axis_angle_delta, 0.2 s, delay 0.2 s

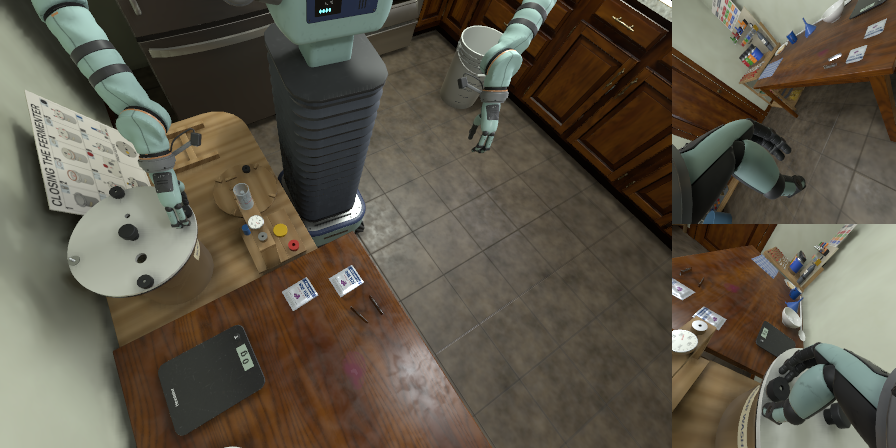R 371 -497 236, 0 1 -100, 98 -21 0, 41, tips 11 14 104, 17 68 105, 3 66 105. L 411 287 223, 0 0 -100, -97 26 0, 32, tips 13 -17 104, 17 -61 105, 3 -62 105. Base. Camera 788 -345 868, -38 23 -90, 38 92 7

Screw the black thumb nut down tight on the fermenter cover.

right position: -0.1 0.0 0.1; rotation: 0.00 0.01 1.00 13.8; gripper: 3.7; thumb: 0.1 0.1 0.0; index: 0.0 -0.3 0.0; middle: 0.1 -0.2 0.0
left position: 0.0 0.1 0.0; gripper: 3.3; thumb: 0.0 0.0 -0.1; index: 0.0 0.0 0.0; middle: 0.0 0.0 0.0
base: 0.0 0.0 0.0
